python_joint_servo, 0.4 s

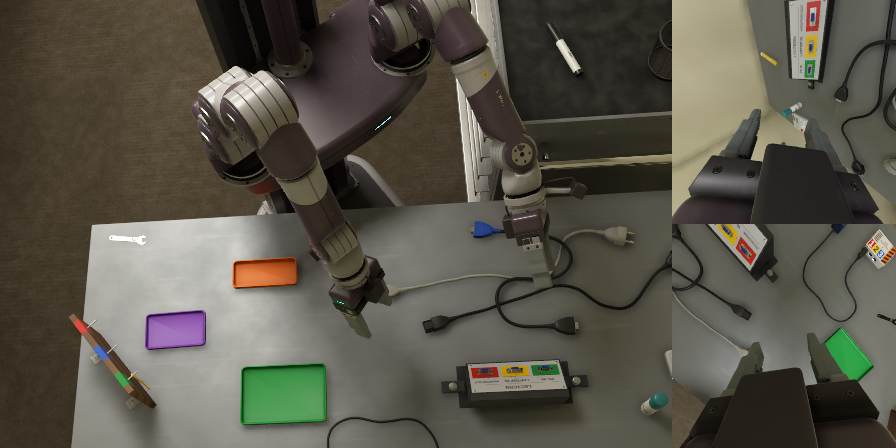R joints -2 19 11 128 -1 -1 -22, 444 -175 181, 40 2 -92, 39 -91 15, 64. L joints -5 -18 95 51 -92 -10 -32, 578 102 236, 76 -24 -60, -38 58 -72, 64. Torso joints 731. Base. Camera 828 -379 1644, -36 16 -92, 58 81 -9
right.servo_j([-0.038, 0.334, 0.185, 2.238, -0.014, -0.024, -0.380])
right.gripper.move(0.064)
left.servo_j([-0.091, -0.316, 1.653, 0.887, -1.602, -0.176, -0.550])
left.gripper.move(0.064)
torso.move(0.731)
base.move(0.000, 0.000, 0.000)

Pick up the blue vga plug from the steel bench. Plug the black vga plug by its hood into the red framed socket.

right.servo_j([-0.245, 0.533, 0.251, 2.125, 0.015, -0.465, -0.904])
left.servo_j([0.070, -0.133, 1.519, 0.972, -1.478, -0.574, -1.501])
base.move(0.000, 0.000, -0.001)
